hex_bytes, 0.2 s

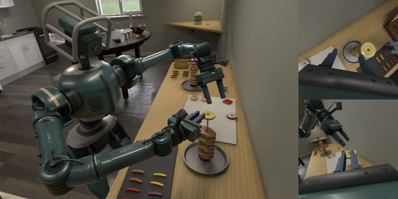R 153 419 585, 72 3 69, 69 1 -72, 14. L 247 417 694, 22 87 -43, -89 0 -46, 66. Base. Camera 704, -4 50 87, 100 9 0

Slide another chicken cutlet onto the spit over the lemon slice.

80F8029F5800800800DEE5FE6AF7EB7A77CE8A8672800800800
